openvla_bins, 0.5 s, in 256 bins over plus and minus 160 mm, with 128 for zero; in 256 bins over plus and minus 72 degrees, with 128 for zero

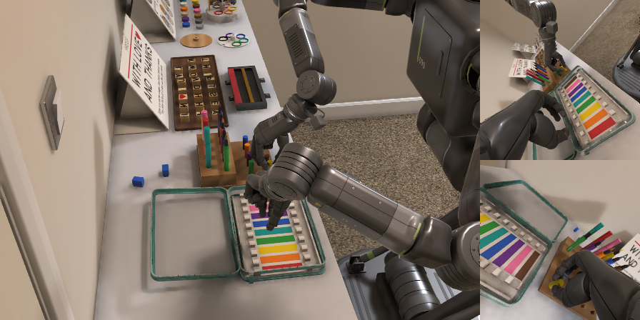R 73 10 1304, 1 79 61, -99 9 -10, 7, tips 15 35 124, 24 55 125, 6 58 125, -10 40 64, -21 39 58. L 56 112 1037, -16 80 58, 12 60 -79, 20, tips 15 -29 125, 24 -64 125, 6 -64 125, -10 -41 66, -21 -39 60. Base. Camera 851, -1 -80 -61

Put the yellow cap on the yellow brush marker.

115 46 103 128 128 128 0 128 128 128 128 128 128 128 127 128 128 129 126 128 129 126 128 128 128 128 128 128 51 128 128 128 128 128 128 128 128 128 128 128 128 128 128 128 128 128 128
